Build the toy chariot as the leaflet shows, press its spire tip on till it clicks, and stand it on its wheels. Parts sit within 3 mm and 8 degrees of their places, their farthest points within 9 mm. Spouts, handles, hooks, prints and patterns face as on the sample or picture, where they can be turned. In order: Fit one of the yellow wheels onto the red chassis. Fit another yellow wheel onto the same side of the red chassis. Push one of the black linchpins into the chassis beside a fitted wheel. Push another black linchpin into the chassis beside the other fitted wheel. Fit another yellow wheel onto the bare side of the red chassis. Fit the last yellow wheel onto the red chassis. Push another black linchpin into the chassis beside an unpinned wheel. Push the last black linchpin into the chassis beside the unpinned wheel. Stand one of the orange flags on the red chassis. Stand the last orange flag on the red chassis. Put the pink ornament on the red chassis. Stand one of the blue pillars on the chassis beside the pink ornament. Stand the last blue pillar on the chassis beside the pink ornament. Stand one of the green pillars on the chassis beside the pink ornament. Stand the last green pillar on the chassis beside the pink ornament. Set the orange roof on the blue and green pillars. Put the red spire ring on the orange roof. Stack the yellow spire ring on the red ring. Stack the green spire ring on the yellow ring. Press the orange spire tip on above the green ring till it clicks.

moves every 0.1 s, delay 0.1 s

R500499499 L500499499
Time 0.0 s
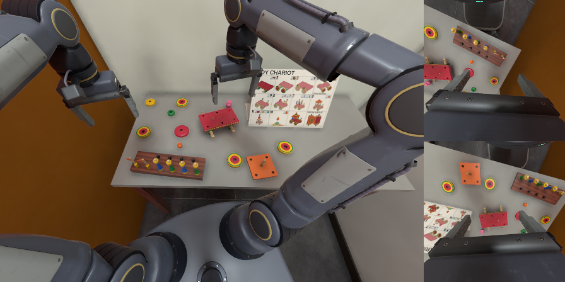C555 R517584349500600500404500471110e564533287 L430585328500600500404500471110e421532250

B502500495
B507500481
B515500464
B521499449
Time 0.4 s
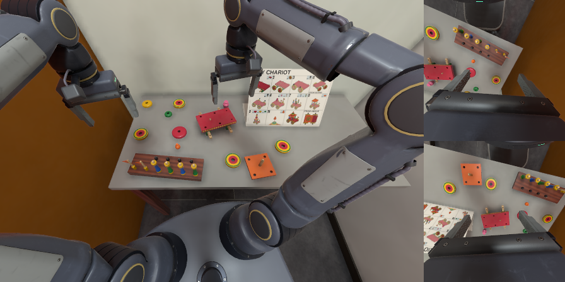C555 R517583349500600500404500471110e564533288 L430584328500600500404500471110e421532251

B525499438
L501500500 B525499436
B524499438
B521499446
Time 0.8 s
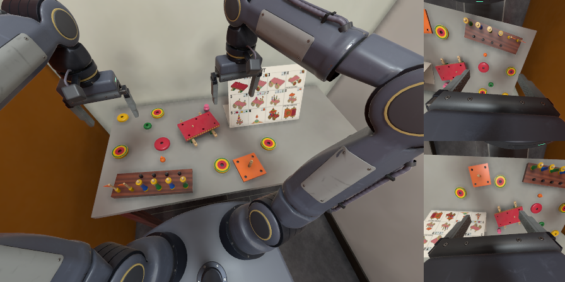C555 R517584349500600500404500471110e564533287 L430585328500600500404500471110e421532250

B515500461
B509500478
hold
hold
